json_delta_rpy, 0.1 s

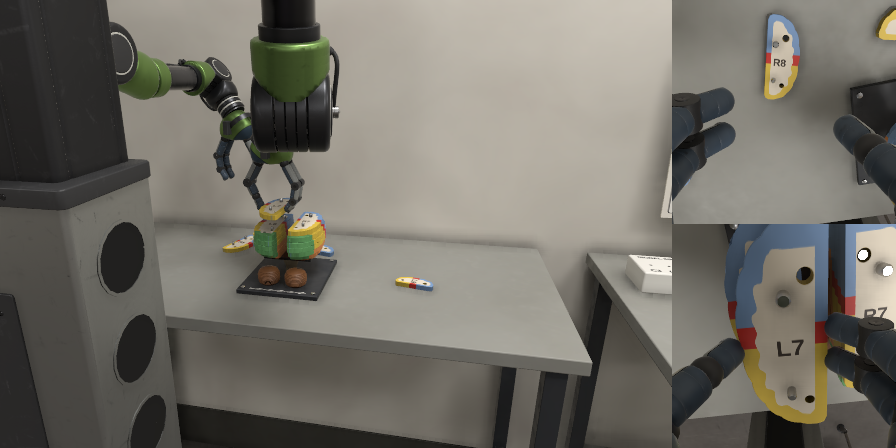R 478 -62 164, -1 -2 -100, -3 -100 2, 48, tips 0 -33 145, 12 32 146, -12 32 147. L 627 76 187, 0 0 -100, -31 -95 0, 60, tips 0 39 146, 12 -38 147, -12 -37 146. Base. Camera -474 -390 452, 93 19 -32, 20 -98 0

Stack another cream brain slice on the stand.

{"right": {"grip": 0.26}}
